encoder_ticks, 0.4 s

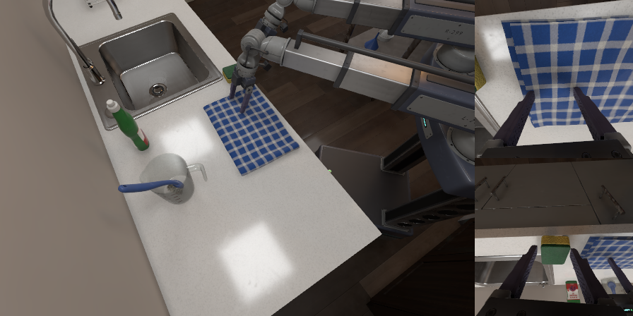R joints 4 116 97 29 -67 -48, 761 -116 968, 42 41 -81, -63 78 8, 60. L joints -11 140 140 -13 -82 57, 763 85 931, 19 19 -96, -70 71 1, 70. Torso joints 672. Camera 604 637 1623, 13 -42 -90, -97 -25 -2
2096,116,97,2375,1281,1507,60,1922,140,140,1898,1120,2694,70,672

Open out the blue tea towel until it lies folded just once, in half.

2095,116,97,2375,1281,1507,60,1887,145,145,1831,1152,2741,56,672
